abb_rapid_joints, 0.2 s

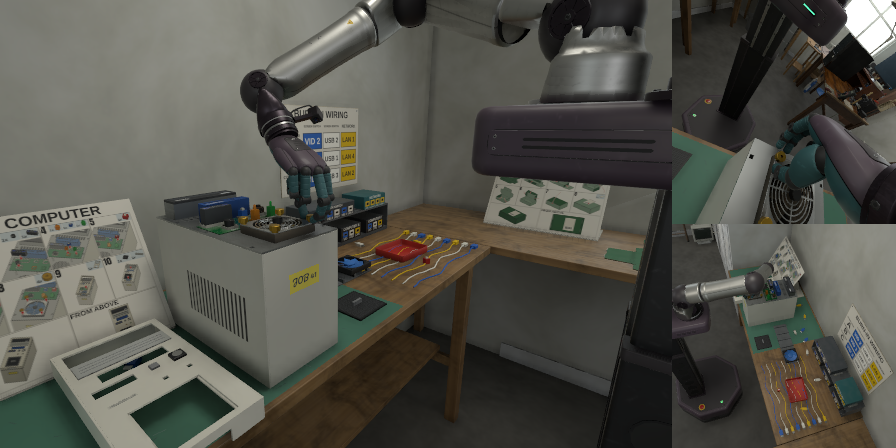R joints 16 71 57 89 148 -77 55, 410 169 272, 0 0 -100, -99 13 0, 22, tips 15 28 124, 23 65 125, 7 66 125, -10 41 66, -21 40 59. Torso joints 893. Base. Camera -26 614 422, 63 -73 -26, -76 -65 0
MoveAbsJ [16.2,71.1,56.6,89.5,147.6,-77.2,54.8], vmax, fine, tool0;
g_MoveTo 22.1;
Set_thumb [14.6,28.4,124.4];
Set_index [23.5,65.5,125.3];
Set_middle [6.5,65.6,125.4];
Set_ring [-9.9,40.7,66.3];
Set_little [-21.5,39.5,59.2];
Set_torso [892.8];
Set_base [0.0,0.0,0.0];

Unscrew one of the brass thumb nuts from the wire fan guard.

MoveAbsJ [16.3,71.0,56.6,89.6,147.5,-77.0,54.8], vmax, fine, tool0;
g_MoveTo 20.3;
Set_thumb [14.6,31.0,124.3];
Set_index [23.4,62.9,125.3];
Set_middle [6.5,63.1,125.3];
Set_ring [-9.9,40.8,66.4];
Set_little [-21.3,39.5,58.6];
Set_base [-0.1,-0.1,0.0];
